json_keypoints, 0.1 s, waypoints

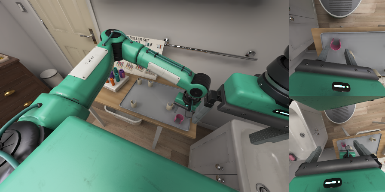R 269 -107 347, 0 1 -100, 0 100 1, 110. L 437 -58 99, 0 1 -100, 20 98 1, 54. Camera 126 27 558, 59 24 -77, 38 -92 0
{"right": {"points": [268.5, -107.8, 467.2, 268.9, -171.7, 346.6, 269.1, -41.7, 347.8]}, "left": {"points": [436.2, -59.1, 219.3, 444.0, -22.1, 99.5, 429.2, -94.7, 99.1]}}

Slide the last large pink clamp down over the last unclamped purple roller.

{"right": {"points": [269.1, -105.9, 467.2, 269.0, -171.0, 347.2, 269.0, -41.0, 347.1]}, "left": {"points": [434.7, -64.6, 201.1, 442.8, -28.3, 81.1, 428.0, -101.0, 81.0]}}
